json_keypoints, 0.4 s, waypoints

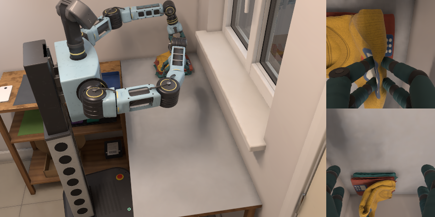R 511 110 180, 8 42 -91, -98 18 0, 112, tips 18 -66 131, 19 66 131, -19 66 131, -19 -66 131. L 625 378 176, 22 -4 -97, 96 -15 23, 1, tips 18 6 131, 19 -11 132, -19 -9 132, -19 9 131. Base. Camera 36 -1211 1119, 22 73 -65, 95 -32 -3
{"right": {"points": [501.4, 60.6, 289.0, 575.3, 98.8, 180.4, 445.7, 122.0, 180.1], "thumb": [18.3, -65.6, 130.8], "index": [18.6, 66.5, 130.9], "middle": [-18.6, 66.4, 131.0], "ring": [-18.6, -66.2, 131.1]}, "left": {"points": [598.6, 382.1, 292.5, 635.6, 376.0, 178.0, 615.0, 379.3, 173.2], "thumb": [18.4, 6.3, 130.8], "index": [18.6, -11.4, 132.3], "middle": [-18.6, -9.0, 132.1], "ring": [-18.6, 9.1, 131.4]}, "base": [0.0, 0.0, 0.000]}

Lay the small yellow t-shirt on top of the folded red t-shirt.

{"right": {"points": [501.4, 60.6, 289.0, 575.4, 98.8, 180.3, 445.7, 122.1, 180.1], "thumb": [18.3, -65.8, 130.7], "index": [18.6, 66.4, 131.0], "middle": [-18.6, 66.3, 131.0], "ring": [-18.6, -66.1, 131.2]}, "left": {"points": [615.7, 379.1, 252.2, 656.5, 371.7, 139.1, 637.5, 374.9, 133.8], "thumb": [18.4, -20.0, 113.9], "index": [18.6, 28.3, 103.8], "middle": [-18.6, 28.8, 103.7], "ring": [-18.6, -28.9, 103.2]}, "base": [0.0, -0.1, 0.000]}
